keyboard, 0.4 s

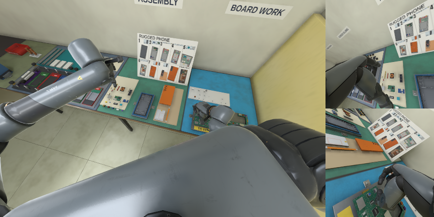R 226 635 307, 1 100 1, -29 -1 96, 3, tips 17 32 108, 25 60 109, 6 44 75, -13 40 66. L -253 407 409, 0 100 0, 34 0 -94, 96, tips 17 13 122, 29 -106 123, 6 -107 125, -18 -107 121. Base. Camera 676, 0 88 48, 100 0 0

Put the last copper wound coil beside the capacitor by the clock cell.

R> d10 f2 w82 q2 x1
